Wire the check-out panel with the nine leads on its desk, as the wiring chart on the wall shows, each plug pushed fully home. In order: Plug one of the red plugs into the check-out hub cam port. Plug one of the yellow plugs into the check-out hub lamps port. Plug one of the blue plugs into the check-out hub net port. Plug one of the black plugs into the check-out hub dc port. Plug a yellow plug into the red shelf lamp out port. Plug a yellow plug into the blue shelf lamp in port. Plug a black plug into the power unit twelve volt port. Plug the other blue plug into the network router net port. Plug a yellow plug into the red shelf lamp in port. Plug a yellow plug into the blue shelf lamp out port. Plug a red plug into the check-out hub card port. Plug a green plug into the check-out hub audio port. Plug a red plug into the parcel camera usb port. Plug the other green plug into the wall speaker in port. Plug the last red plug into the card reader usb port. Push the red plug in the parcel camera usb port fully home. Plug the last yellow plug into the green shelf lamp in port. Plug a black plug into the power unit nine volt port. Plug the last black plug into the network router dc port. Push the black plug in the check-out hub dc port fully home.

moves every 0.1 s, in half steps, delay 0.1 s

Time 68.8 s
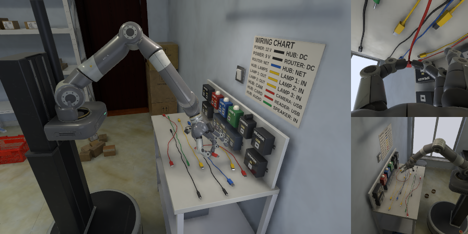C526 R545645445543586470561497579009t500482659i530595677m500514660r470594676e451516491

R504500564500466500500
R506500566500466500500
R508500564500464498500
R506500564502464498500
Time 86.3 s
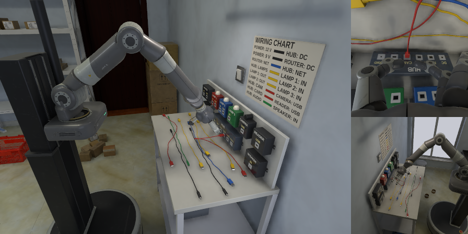C526 R557643498551583520473493596022t500476658i530624658m500522660r470623659e456515460

hold
R500500498
hold
hold
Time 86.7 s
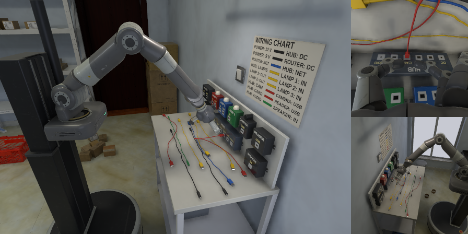C526 R557642498549584521473493596022t500476658i530624658m500522660r470623659e456515458

hold
R491500507496496502500
R478500517494492503500
R463500529493486505500
R454500536491480507500
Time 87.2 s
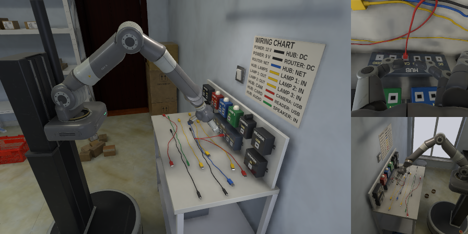C526 R555642499548585520470494595022t500476658i530624658m500522660r470623659e456514459

R449500546491474507500
R450500556493468505500
R461500563497466504500
R474500564500466502500
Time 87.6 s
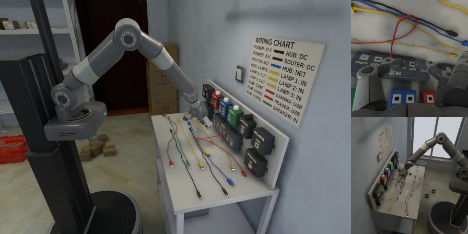C526 R544642510540589523452499588022t500476658i530624658m500522660r470623659e454512460

R481500563502466500500
R483500562504466500500
R486500564506464501500
R488500564506464501500
